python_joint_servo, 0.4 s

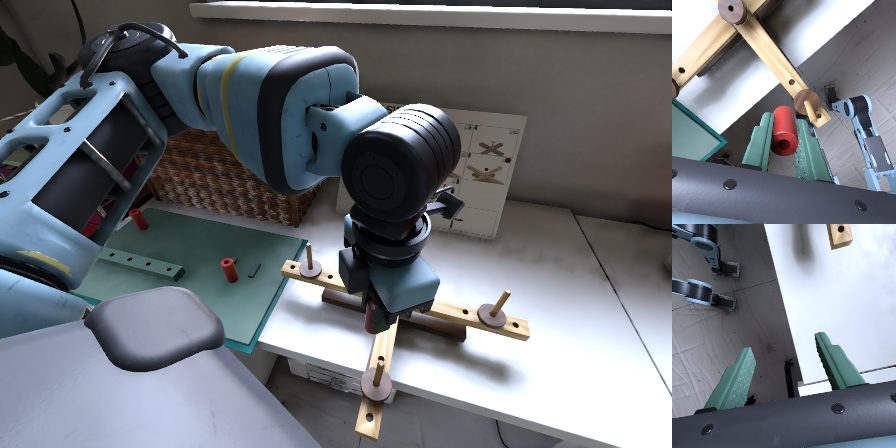R joints 111 45 -68 92 102 -96 -63, 533 -211 181, -13 33 -93, 93 37 0, 62. L joints 140 40 -96 128 105 -86 57, 381 137 195, 0 0 -100, -51 -86 0, 22. Torso joints 337. Base. Head 39 41. Camera 202 54 510, 58 48 -66, 64 -77 0
right.servo_j([1.946, 0.787, -1.181, 1.609, 1.785, -1.681, -1.102])
right.gripper.move(0.062)
left.servo_j([2.448, 0.695, -1.674, 2.239, 1.832, -1.500, 0.990])
left.gripper.move(0.022)
torso.move(0.337)
base.move(0.000, 0.000, 0.000)
head.move(0.688, 0.722)

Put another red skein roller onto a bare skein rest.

right.servo_j([1.945, 0.787, -1.180, 1.610, 1.784, -1.680, -1.102])
left.servo_j([2.447, 0.563, -1.652, 2.213, 1.844, -1.473, 1.023])
left.gripper.move(0.000)
